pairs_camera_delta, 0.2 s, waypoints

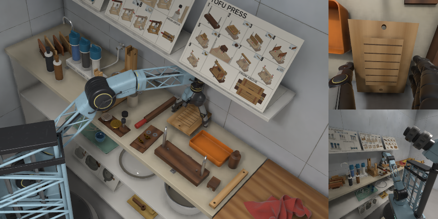R 135 26 1962, -10 70 71, -78 -50 39, 152, tips 0 -91 176, 30 88 178, 0 88 178, -30 88 178. Camera 1422, 9 -71 -70

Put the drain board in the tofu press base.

position x=+0 y=+0 z=+0 grip=-13 thumb thumb_x=+0 thumb_y=+10 thumb_z=+0 index index_x=+0 index_y=-10 index_z=+0 middle middle_x=+0 middle_y=-10 middle_z=+0 ring ring_x=+0 ring_y=-10 ring_z=+0
